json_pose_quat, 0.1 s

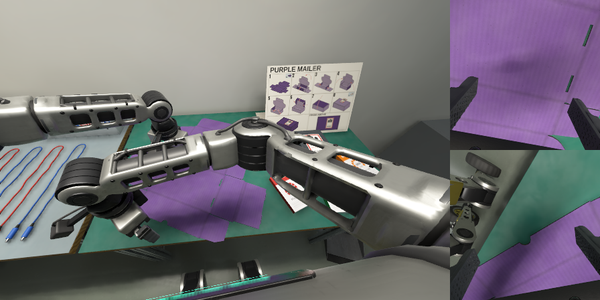R 263 188 96, -2 1 -100, 75 67 -1, 109. L 464 105 95, 0 0 -100, 48 88 0, 103. Base. Head -9 50. Camera 116 -12 522, 64 -10 -76, -15 -99 0
{"right": {"position": [0.263, 0.188, 0.096], "rotation": [0.010, -0.409, -0.912, 0.000], "gripper": 0.109}, "left": {"position": [0.464, 0.105, 0.095], "rotation": [0.001, -0.245, -0.969, 0.002], "gripper": 0.103}, "base": [0.000, 0.000, 0.000], "head": [-0.155, 0.871]}

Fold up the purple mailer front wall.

{"right": {"position": [0.263, 0.187, 0.069], "gripper": 0.069}, "left": {"position": [0.463, 0.105, 0.064], "rotation": [0.003, -0.245, -0.969, -0.002], "gripper": 0.096}}
